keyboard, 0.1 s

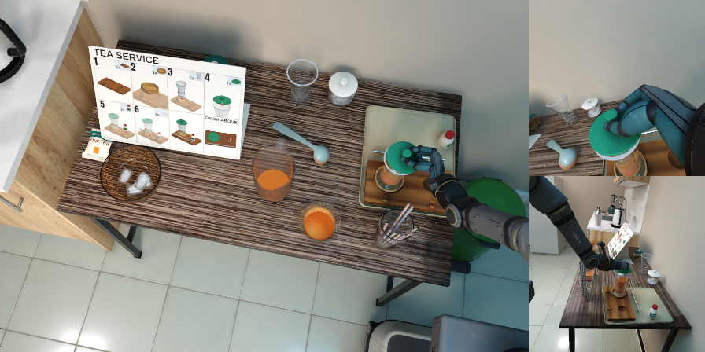R 348 1163 512, -75 49 45, 52 0 86, 4, tips 13 27 105, 13 52 105, 6 37 57. Base. Camera 1363, -1 93 37, 100 1 0

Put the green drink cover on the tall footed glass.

> f4 x4
